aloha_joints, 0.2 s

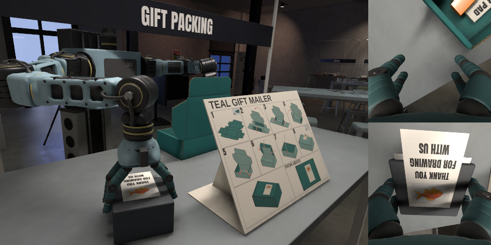R joints 78 64 -77 81 84 -91 -33, 516 -412 66, 0 0 -100, 65 76 0, 112, tips 18 -66 130, 19 72 127, -19 69 129, -19 -68 129. L joints 90 72 -86 124 79 -83 71, 457 264 119, 29 0 -96, -91 -32 -27, 88, tips 19 52 131, 19 -52 131, -19 -52 131, -19 52 131. Torso joints 599. Base. Camera 787 -763 349, -42 87 -26, 89 45 3
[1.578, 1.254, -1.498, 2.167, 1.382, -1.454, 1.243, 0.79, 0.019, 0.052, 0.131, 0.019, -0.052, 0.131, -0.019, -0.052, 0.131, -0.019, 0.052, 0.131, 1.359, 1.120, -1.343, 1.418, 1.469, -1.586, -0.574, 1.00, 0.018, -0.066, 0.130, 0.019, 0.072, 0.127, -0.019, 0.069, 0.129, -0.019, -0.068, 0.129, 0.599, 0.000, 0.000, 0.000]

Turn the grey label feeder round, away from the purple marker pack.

[1.578, 1.253, -1.497, 2.167, 1.383, -1.455, 1.243, 0.80, 0.019, 0.052, 0.131, 0.019, -0.052, 0.131, -0.019, -0.052, 0.131, -0.019, 0.052, 0.131, 1.353, 1.126, -1.346, 1.428, 1.470, -1.581, -0.599, 0.98, 0.018, -0.067, 0.130, 0.019, 0.073, 0.126, -0.019, 0.070, 0.128, -0.019, -0.069, 0.129, 0.599, 0.000, 0.000, 0.000]
